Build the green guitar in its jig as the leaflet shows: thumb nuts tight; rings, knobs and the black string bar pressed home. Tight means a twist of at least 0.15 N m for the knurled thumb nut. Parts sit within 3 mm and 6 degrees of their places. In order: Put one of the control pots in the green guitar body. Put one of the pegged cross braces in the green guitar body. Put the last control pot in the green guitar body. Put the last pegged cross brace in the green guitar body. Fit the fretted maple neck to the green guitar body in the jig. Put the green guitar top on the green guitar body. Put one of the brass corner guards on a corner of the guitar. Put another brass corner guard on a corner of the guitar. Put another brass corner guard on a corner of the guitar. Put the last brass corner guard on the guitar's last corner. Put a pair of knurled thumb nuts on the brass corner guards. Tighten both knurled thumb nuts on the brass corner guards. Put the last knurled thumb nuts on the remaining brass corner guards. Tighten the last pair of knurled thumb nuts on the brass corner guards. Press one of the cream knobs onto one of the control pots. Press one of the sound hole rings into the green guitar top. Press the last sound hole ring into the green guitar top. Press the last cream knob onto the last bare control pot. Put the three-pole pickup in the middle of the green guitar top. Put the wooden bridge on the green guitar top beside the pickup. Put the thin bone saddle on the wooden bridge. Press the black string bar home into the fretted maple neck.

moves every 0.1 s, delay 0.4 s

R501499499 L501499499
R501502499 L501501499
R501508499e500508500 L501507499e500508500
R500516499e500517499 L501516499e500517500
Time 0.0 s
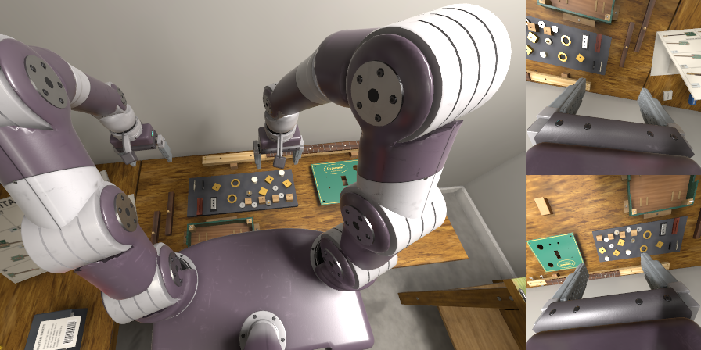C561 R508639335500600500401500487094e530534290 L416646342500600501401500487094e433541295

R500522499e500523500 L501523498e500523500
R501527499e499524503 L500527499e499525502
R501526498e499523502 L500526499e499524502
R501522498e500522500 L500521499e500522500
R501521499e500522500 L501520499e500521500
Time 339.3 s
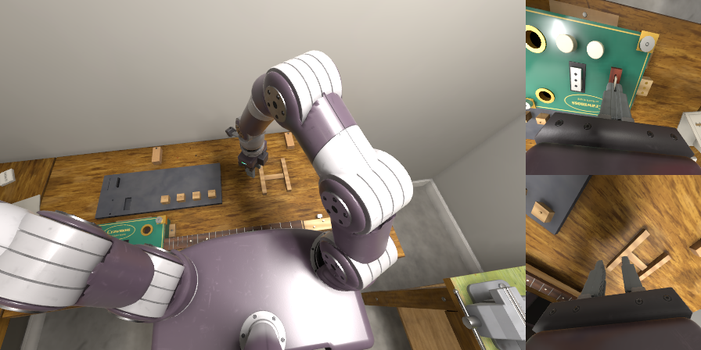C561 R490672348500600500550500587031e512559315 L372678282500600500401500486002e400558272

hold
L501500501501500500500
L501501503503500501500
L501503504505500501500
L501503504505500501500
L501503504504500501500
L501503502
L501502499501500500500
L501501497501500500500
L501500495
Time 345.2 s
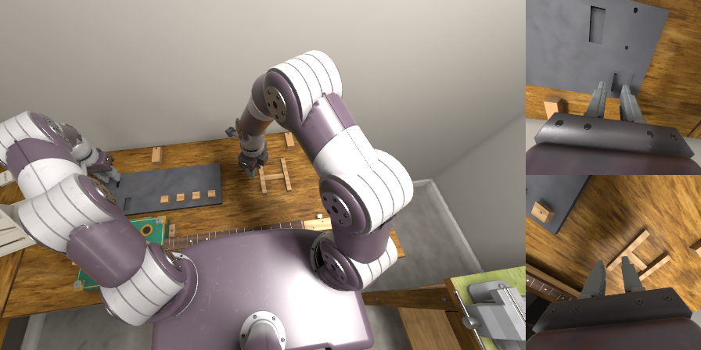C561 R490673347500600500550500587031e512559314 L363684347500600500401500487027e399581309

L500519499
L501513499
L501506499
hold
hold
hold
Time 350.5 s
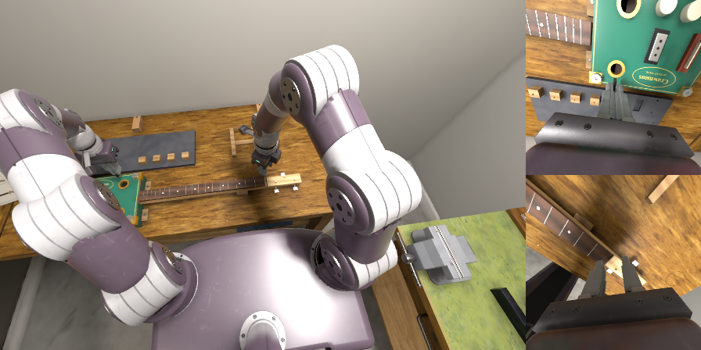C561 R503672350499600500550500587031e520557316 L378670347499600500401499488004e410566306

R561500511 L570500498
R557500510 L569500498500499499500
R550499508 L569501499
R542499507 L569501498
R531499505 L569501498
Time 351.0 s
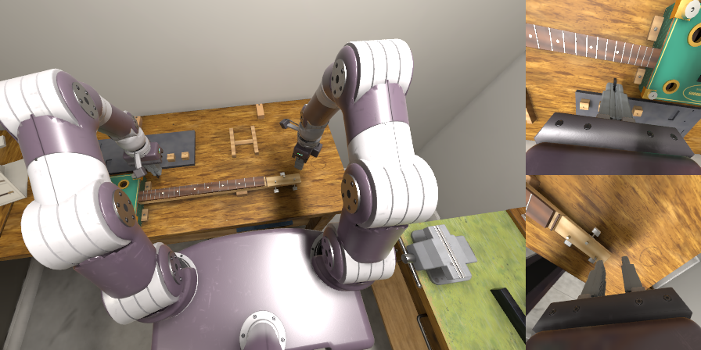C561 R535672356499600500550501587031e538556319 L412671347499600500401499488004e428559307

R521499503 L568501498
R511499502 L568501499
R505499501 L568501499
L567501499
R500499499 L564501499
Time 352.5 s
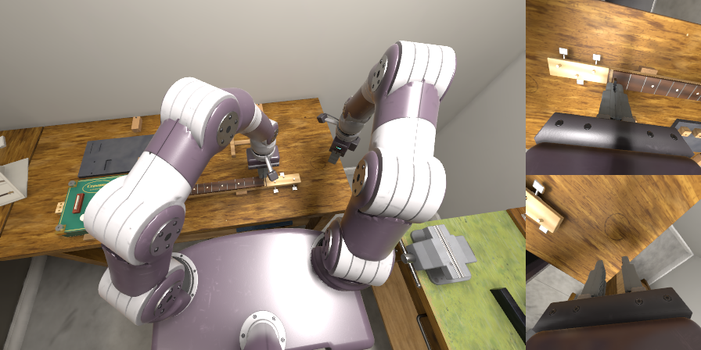C561 R561673361500600500550500587031e552559322 L499675345500600500401500487004e476564307

hold
hold
hold
hold
hold
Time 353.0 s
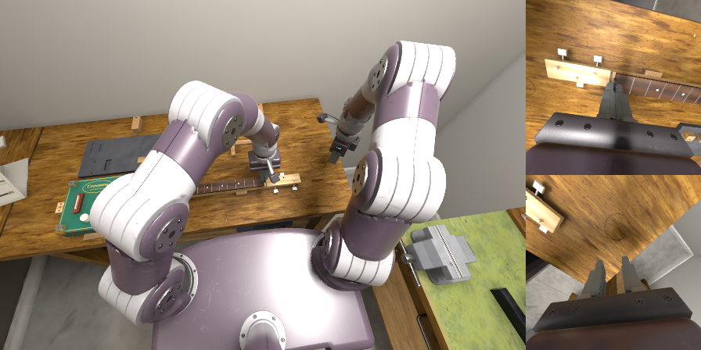C561 R561673361500600500550500587031e552559322 L499678345500600500401500487004e477566309

hold
hold
hold
hold
R498499499 L498499499
hold
R498499498
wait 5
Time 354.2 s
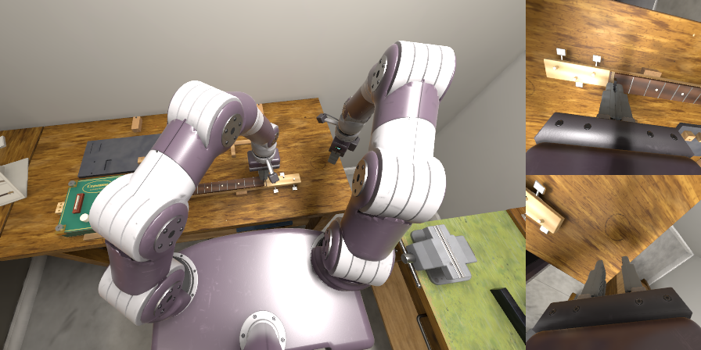C561 R561673361500600500550500587031e552559322 L499678345500600499401500487004e477566309

L500500498
L501502498
L501504497
L501505497
L502505497
L501505498
L500504499
L498503499
L497501498
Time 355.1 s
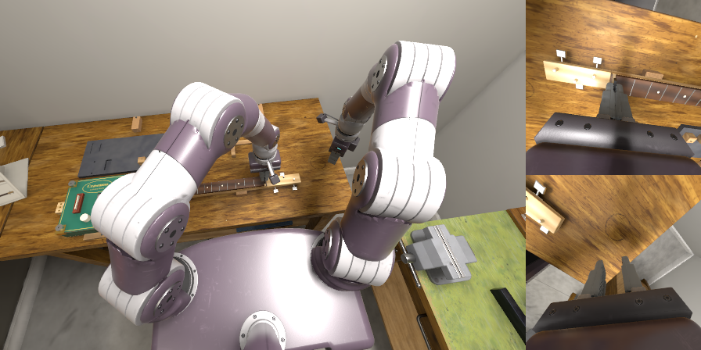C561 R561673361500600500550500587031e552559321 L500679345500600500401500487004e478567309

L498501498
L499502499
L499503499
L499503499
hold
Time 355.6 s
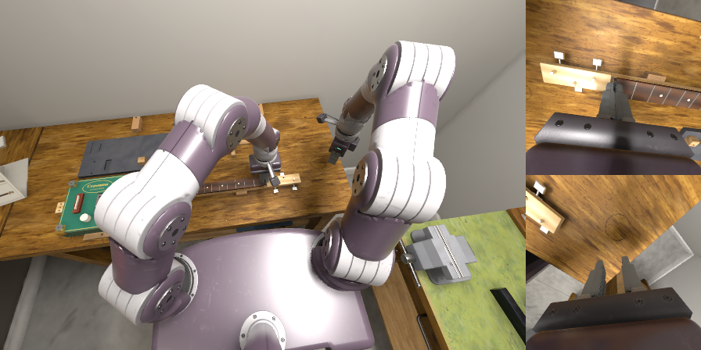C561 R561673361500600500550500587031e552559321 L500681344500600500401500487004e478568309

hold
L499499499
hold
hold
hold
L499499499500500500510
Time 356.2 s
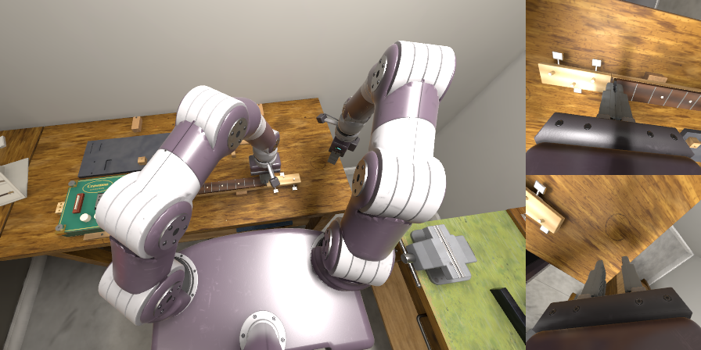C561 R561673361500600500550500587031e552559322 L500683344500600500401500487004e479569310

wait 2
L500496499
L500492498501500500486
L499492498
L499496498
hold
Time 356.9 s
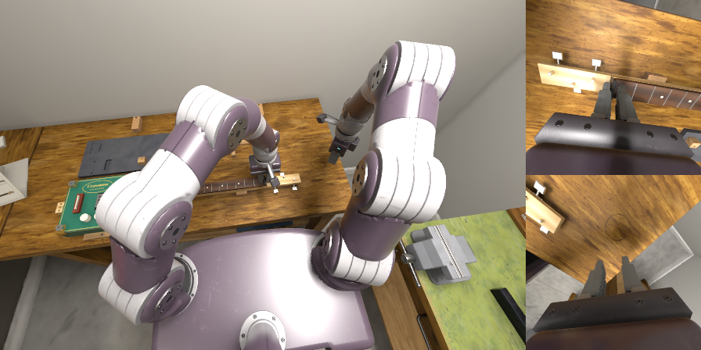C561 R561673361500600500550500587031e552559321 L500683344500600499401500487014e479569310

hold
L499503499
L499506499
L499507499
L499508499
hold
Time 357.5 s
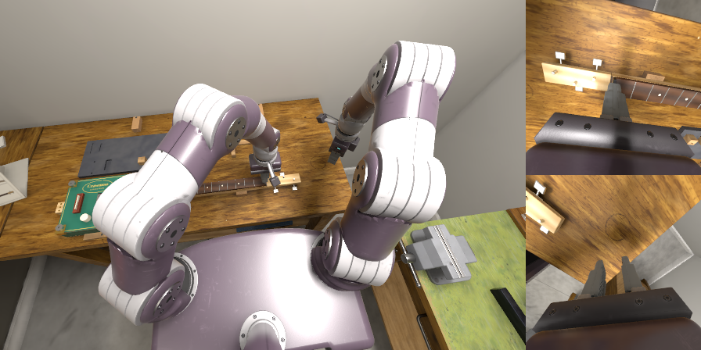C561 R561673361500600500550500587031e552559322 L500680344500600500401500487000e478568309

hold
L499502499
L499496499
L499495499
hold
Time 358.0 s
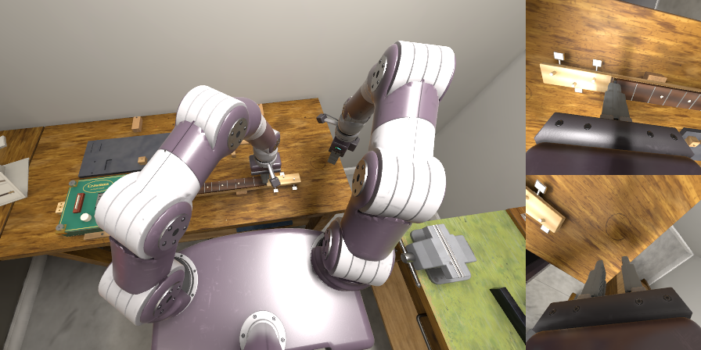C561 R561673361500600500550500587031e552559323 L500682345500600500401500487000e479569311

hold
L499498498
hold
L499495499
L498489499
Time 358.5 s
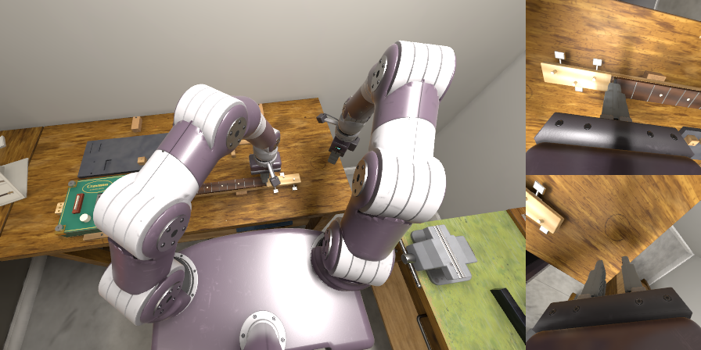C561 R561673361500600500550500587031e552559321 L500681344500600500401500487000e478568309

L490472499
L480456498
L463442496
L448435494
L436444493
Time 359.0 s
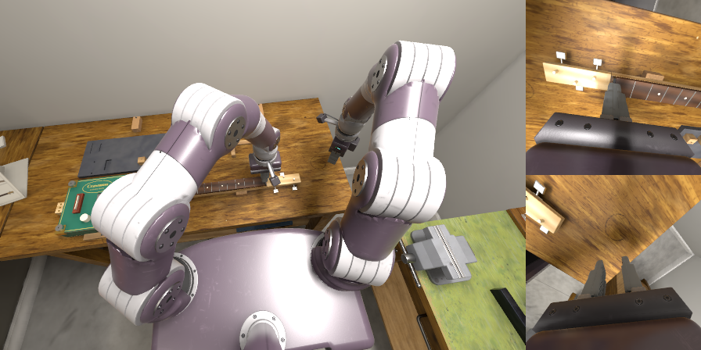C561 R561673361500600500550500587031e552559321 L500679344500600500401500487000e478566308

L431459493499500501540
L429476493499500501540
L429490492499500501540
L429497492499500501531
L431499492
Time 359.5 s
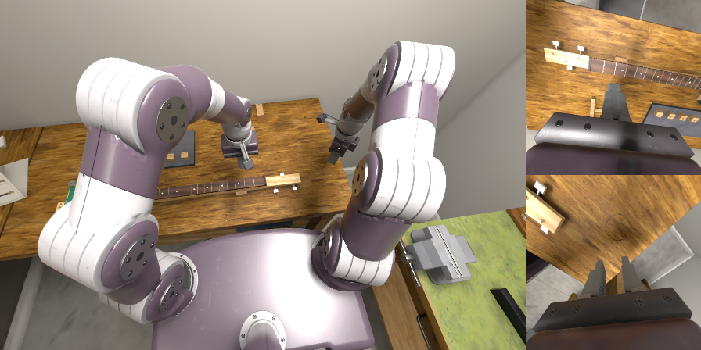C561 R561673361500600500550500587031e552559322 L479652343501600501401501487000e461547295

L438499492
L446500493
L459500495
L470500496
L482499497
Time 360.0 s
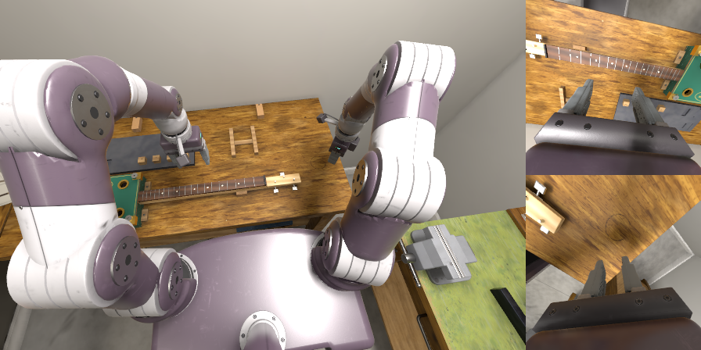C561 R561673361500600500550500587031e552559322 L444646340502600500401502487070e445542289

L491499498
hold
L499500499
hold
hold
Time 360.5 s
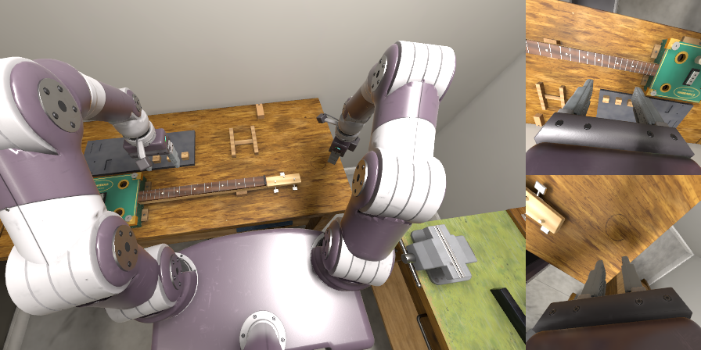C561 R561673361500600500550500587031e553559322 L425646338501600500401501487070e438542288

hold
hold
hold
hold
hold
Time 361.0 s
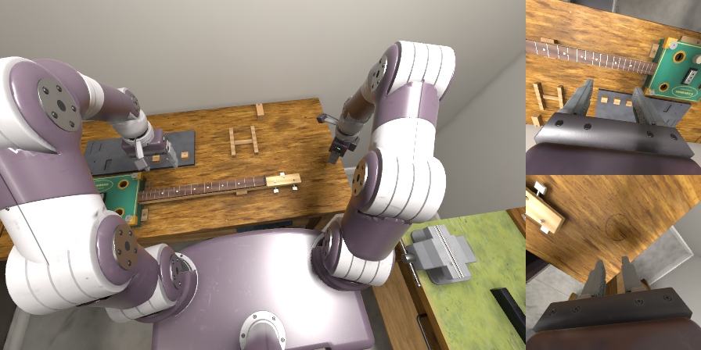C561 R561673361500600500550500587031e552559322 L424646338500600500401500487070e438542289

hold
hold
hold
hold
hold
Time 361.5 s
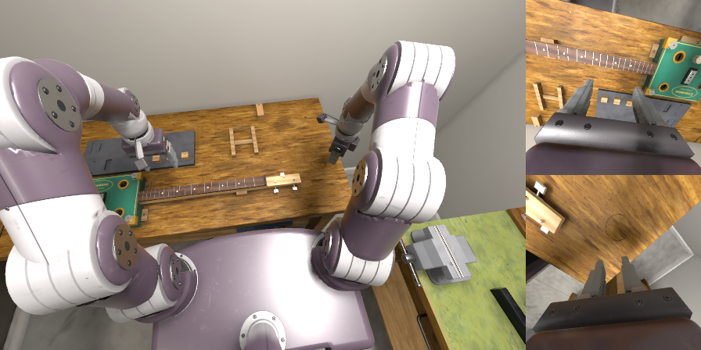C561 R561673361500600500550500587031e552559322 L424646338500600500401500487070e438542289

done
